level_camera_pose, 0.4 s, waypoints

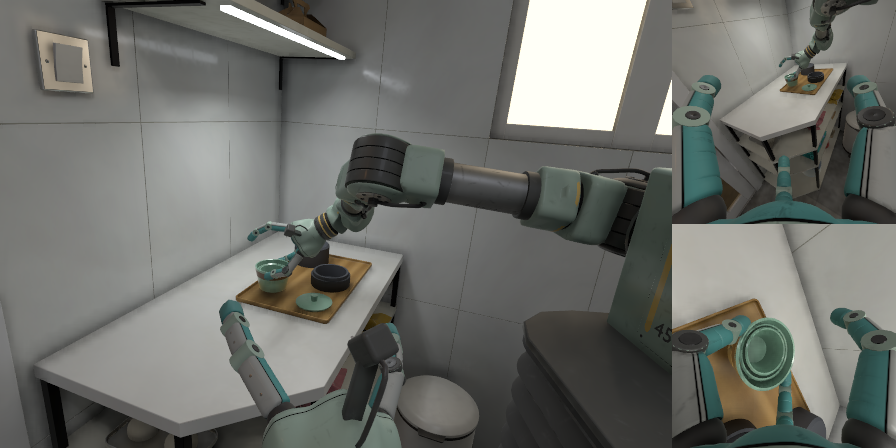R -137 353 852, -80 59 10, -18 -40 90, 97, tips 0 -50 145, 56 33 147, -47 29 146. L -14 221 289, -23 7 97, 92 -30 24, 142, tips 0 82 147, 71 -41 147, -71 -41 147. Base. Camera 1202, 2 29 96, 100 -7 0
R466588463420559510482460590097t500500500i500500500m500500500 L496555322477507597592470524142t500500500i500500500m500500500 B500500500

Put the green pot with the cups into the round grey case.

R499578481423559523497460592082t500512498m512486498 L497555322477507597592470524142
